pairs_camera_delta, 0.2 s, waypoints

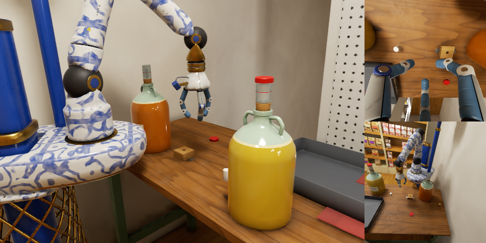R 53 -25 937, 4 95 31, -19 -29 94, 50, tips 0 -33 146, 29 17 146, -29 16 147. Base. Camera 1208, -5 -95 -30

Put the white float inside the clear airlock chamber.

position x=+29 y=+45 z=-19 rotation rx=-0.1 ry=+0.2 rz=-0.5 grip=+1 thumb thumb_x=+0 thumb_y=+0 thumb_z=+0 index index_x=+0 index_y=+0 index_z=+0 middle middle_x=+0 middle_y=+0 middle_z=+0 | base forward=+0 left=+0 turn_left=+0.0
